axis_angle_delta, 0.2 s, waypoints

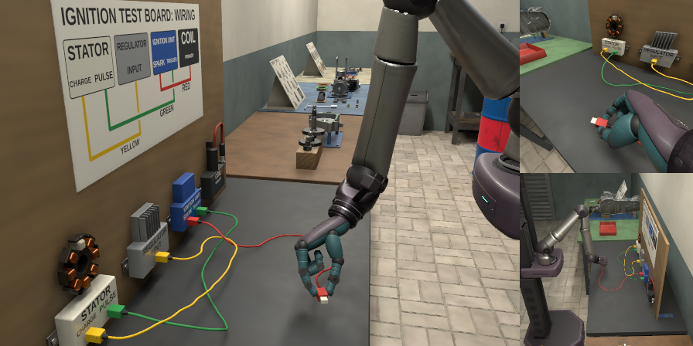R 437 220 49, -18 56 -81, 95 31 0, 4, tips 16 34 123, 16 60 124, 7 45 63, -10 42 56, -22 41 51. Base. Camera 384 954 515, 21 -92 -32, -98 -22 0

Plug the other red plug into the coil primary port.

position: 4.7 -8.1 2.2; rotation: 0.01 0.01 -1.00 21.5; gripper: 0.0; thumb: 0.1 1.4 -0.5; index: 0.2 -1.5 -0.5; middle: 0.0 0.0 0.0; ring: 0.0 -0.1 0.1; little: 0.1 -0.1 0.1
base: 0.0 0.0 0.0
